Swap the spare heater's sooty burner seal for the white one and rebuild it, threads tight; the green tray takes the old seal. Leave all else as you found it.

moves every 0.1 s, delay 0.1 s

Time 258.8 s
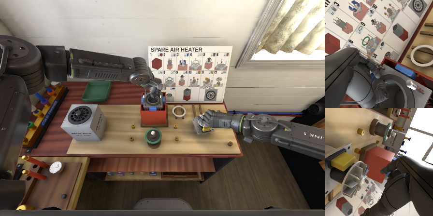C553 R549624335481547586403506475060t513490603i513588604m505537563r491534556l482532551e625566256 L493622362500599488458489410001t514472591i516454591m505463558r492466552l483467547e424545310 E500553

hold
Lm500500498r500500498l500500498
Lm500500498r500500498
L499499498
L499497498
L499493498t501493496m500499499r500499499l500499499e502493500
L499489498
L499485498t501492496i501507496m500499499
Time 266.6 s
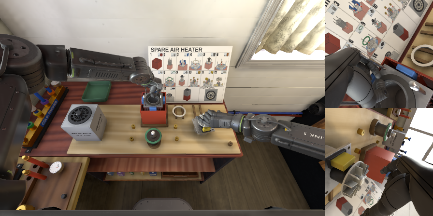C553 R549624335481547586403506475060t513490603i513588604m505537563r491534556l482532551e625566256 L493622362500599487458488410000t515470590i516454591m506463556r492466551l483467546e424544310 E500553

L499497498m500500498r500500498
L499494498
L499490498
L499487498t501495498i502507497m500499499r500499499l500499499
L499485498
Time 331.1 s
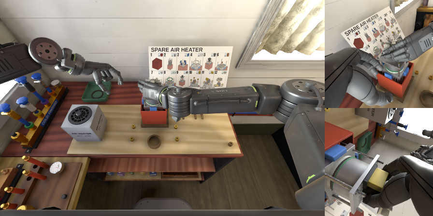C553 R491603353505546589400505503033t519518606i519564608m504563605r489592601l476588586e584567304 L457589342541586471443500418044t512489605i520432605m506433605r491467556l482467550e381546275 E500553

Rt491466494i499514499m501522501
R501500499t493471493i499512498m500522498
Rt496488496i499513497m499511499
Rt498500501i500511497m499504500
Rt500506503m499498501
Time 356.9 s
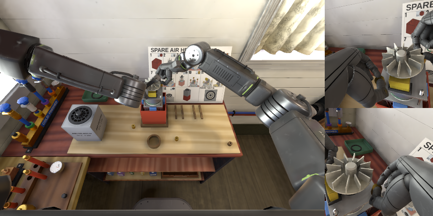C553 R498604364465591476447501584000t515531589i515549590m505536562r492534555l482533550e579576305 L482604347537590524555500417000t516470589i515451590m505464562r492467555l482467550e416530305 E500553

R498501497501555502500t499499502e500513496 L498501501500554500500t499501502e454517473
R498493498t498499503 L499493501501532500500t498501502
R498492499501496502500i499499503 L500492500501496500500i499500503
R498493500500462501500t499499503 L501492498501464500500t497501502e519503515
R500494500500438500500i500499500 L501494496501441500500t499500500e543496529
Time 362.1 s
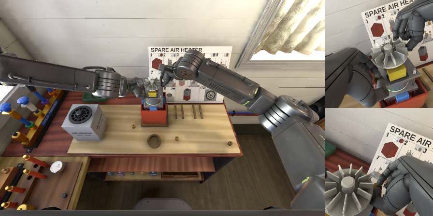C553 R498604364457590498496501600000t515531590i515548591m505536562r492534555l482533550e582579302 L482604346543590503507500400000t516470590i515452591m505464562r492467555l482467550e401534297 E500553

R499494500500447501500 L501493497500449500500t498500501e532504524
R501495500500431501500 L503495495501434500500t500500499i500500499e559495535
R501498501501436503500 L503500496502438500500e571477532
R500506501502456504500t500500499i500500499 L502509498502458501500e559481523
R499511499502488503500 L499513499502488501500e527489509
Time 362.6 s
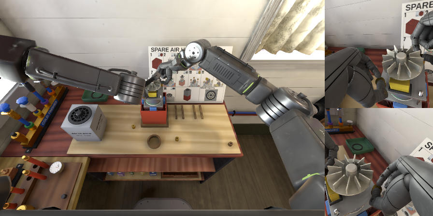C553 R498603363469590469433503574000t515530592i515549593m505536562r492534555l482533550e579574304 L482603346533590528567499426000t514470591i515451592m505464562r492467555l482467550e413533303 E500553

R500511497501524501500e516510490 L498511499501522501500
R500510496500551499500 L498509500500549500500t500500501e448516479
R500510496500566499500t498500501 L497508501499564500500e436523470
R499507496501565501500 L497505501499564500500t498500502e442522469
R498499498501547502500 L498498501501546500500i499500503e462512476
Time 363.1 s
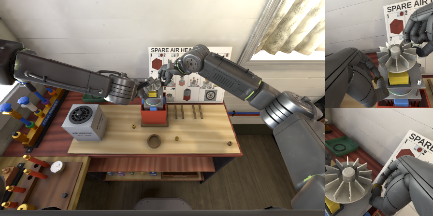C552 R498605364460591486470502595000t516530589i515550590m505536562r492534555l482533550e582576304 L482605347542590513532499405000t517470589i516451590m505464562r492467555l482467550e409533302 E500553

R499493499501519502500t497500502i499499503 L499492501501518500500t496500502
R499493500500481501500 L500492500501482500500t496501502
R499494500500451500500t498500502 L501493498501453500500t497501501i500499502
R500495500500433501500 L502495496501436500500t500501500i500500499e551500533
R500497500501433503500 L503499495501435500500t501500499e572478534
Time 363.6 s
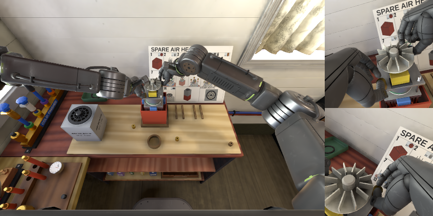C553 R498603362461591484467503595000t513530591i515549593m505536562r492534555l482533550e584575302 L482602346541590514534499406000t513470592i515451593m505464562r492467555l482467550e403535297 E500553

R500504500501452504500t500499500i500500499 L502507497502453500500e563477525
R499511500502480504500 L500512499502481501500e536485512
R500512498501517501500t501500499 L498511500501516501500e494497496
R500511497501546499500e525508487 L498509500500544501500e455512482
R500510496500564498500 L497508501499562501500e436522471
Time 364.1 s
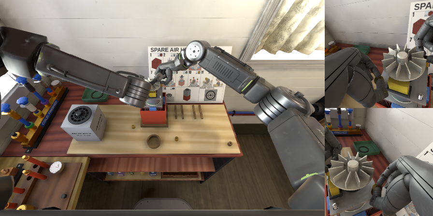C553 R498604363467590471435501576000t515530589i515549591m505536562r492534555l482533550e577575306 L482604347533590529565500424000t515469589i515451590m505464562r492467555l482467550e419530306 E500553

R499508496500567500500t499499502 L497507502499566500500e439521468
R498500498501551502500 L498499502501550500500t498501502i499501503e457514474
R498493499501526503500i500500503 L499492501501525499500
R498493500500488502500t499499503 L500491499501489500500t497501502
R499494500500457501500 L501493498501459500500i500499502e523504518
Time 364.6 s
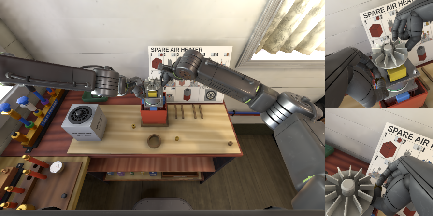C553 R498603363457590497497501600000t514530590i515549592m505536562r492534555l482533550e583576303 L482603346543590502507500400000t515470591i515452592m505464562r492467555l482467550e400534296 E500553

R500495500501437501500 L501495496501440500500i500499500e545505531
R501496500501431502500 L503497495501434500500t501500500i500500499e569481534
R500502501502447504500i499500499 L503504497502449500500e566477527
R499510500502471504500t500500499i500500499 L501512499502472501500t501499499e545483516
R500512498502508502500 L499512500501507501500e505493500
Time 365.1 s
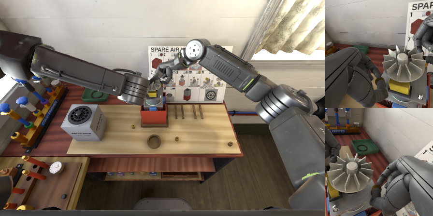C553 R498603363470590468429502570001t515530592i515549592m505536562r492534555l482533550e578573305 L482603346532590531571499429000t514471591i515451592m505464562r492467555l482467550e416532304 E500553

R500511496501539499500e521513487 L498510499500537501500e465507486
R499511496500561498500e522518484 L497509500499559500500e437521473
R499509496500570500500t498500501 L497508501499568501500e435522468
R498502497501557502500i499498502 L497501501500556500500t498501501e452517472
R498494499t497499502i499498503 L498493501501533500500t497501502
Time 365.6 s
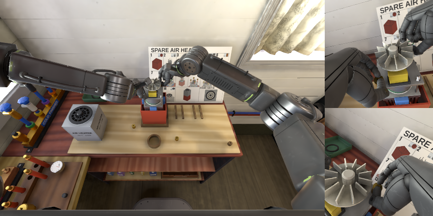C552 R498605364459591490480502598000t516531589i516550590m505536562r492534555l482533550e583577304 L482605347542590509523499403000t517470589i516451590m505464562r492467555l482467550e406533301 E500553

R499493500500496502500t497499503 L499491500501497499500i499500503
R499494500500462501500 L501492499501464500500t497501502e519504515
R500495500500439501500 L501495496501441500500t499500500e543498529
R501495500501429502500t500500501 L503496496501432500500t501500499i500500499e570482535
R500494501502443504500i500500499 L502497497502445500500e566476527
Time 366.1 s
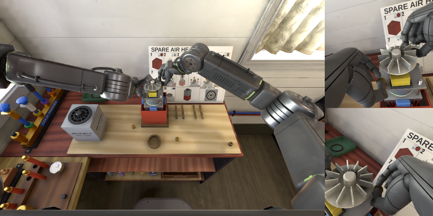C553 R498603362463590479456503590000t513530591i515548593m505536562r492534555l482533550e583576302 L482602346539590518545499411001t513470591i515451593m505464562r492467555l482467550e405535299 E500553

R499495500502465504500t501500500 L501497498502466501500
Rt501500499 L500498498
hold
L499499498
hold
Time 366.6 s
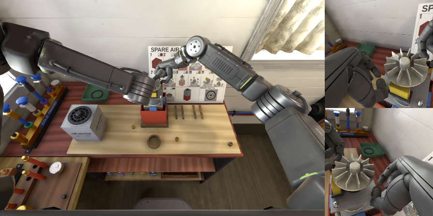C553 R498602362471590467424500565000t514530591i515548592m505536562r492534555l482533550e576574305 L482602346529590533576500435000t515470590i515451592m505464562r492467555l482467550e422529305 E500553

hold
hold
R500507499 L500508499e506499502
R500514499500504499500 L500515499500504500500e504502502
R501515499500523499500 L500515500500523500500e482502494
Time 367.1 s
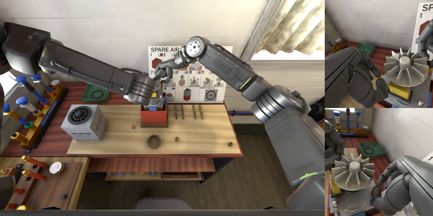C553 R498603362471590467425500566000t514530591i515548592m505536562r492534555l482533550e576574305 L482603346529590533576500434000t515470590i515451592m505464562r492467555l482467550e422529305 E500553

R502511498500545499500e526510486 L500510500500544499500e451517483
R501510496500563499500i500501501e524515485 L499508501499562500500e431528472
R500508497500570500500 L498507501499568500500e434527468
R500501498501555502500 L499500501501553500500t499500502i500501503e453518473
R500493499502531502500t498498503i499500503 L499492500501529499500t498500502i499500504
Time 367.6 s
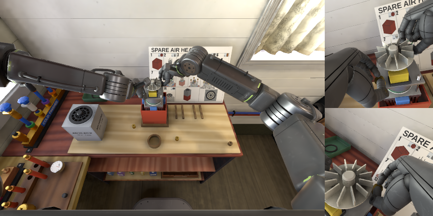C552 R498604364459591491481502598000t515531589i516549590m505536562r492534555l482533550e583577303 L482605347543590508520499402000t516470589i516451589m505464562r492467555l482467550e406533300 E500553

R500492500501493501500 L500491499501493500500i499500504
R500493500499460500500 L501492498500461500500t497500501i499500503e520503516
R500495500499437500500 L502495496500439500500t499500500i500501500e547499531
R501496501500429502500i500499499 L503497496501432500500t501500500i500500499e570480535
R500502502501445504500t501500500 L503505497502447500500i500500498e569476528
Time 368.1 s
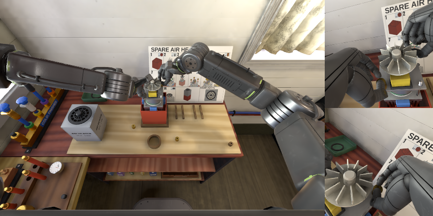C553 R498603362464591478455504589001t514529591i515549593m505536562r492534555l482533550e583576303 L482602346539590518546498411000t513470591i515451593m505464562r492467555l482467550e405535299 E500553

R499509501501470504500 L501512498503471501500e548484517
R499511499501507502500t501501499 L499512499502506501500e506494501
R500510497501539500500e523509488 L497510499500537501500e462512486
R499510496500560499500t499501500e525511486 L497509501499558500500t499501501e438522474
R499509496500569500500i500500501 L497508502499567500500e434525468
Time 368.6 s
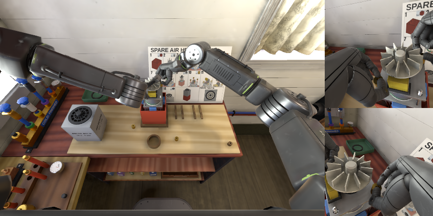C553 R498604364465590475445501583000t516530590i515549590m505536562r492534555l482533550e579575305 L482605347537590525556500417000t517469590i515451590m505464562r492467555l482467550e417530305 E500553

R498502497501557502500t498500501i500500502 L497502502501555500500t497501502i500500503e453516473
R498494499t498500502 L498494501t496501502
R498492500501499501500i499499503 L499492500501499500500i499500504
R499493501500465500500t499500502 L500492499500467500500t495501501e517504513
R500495500500441500500t500500501 L501494497500443500500t498501500i499500500e540498527
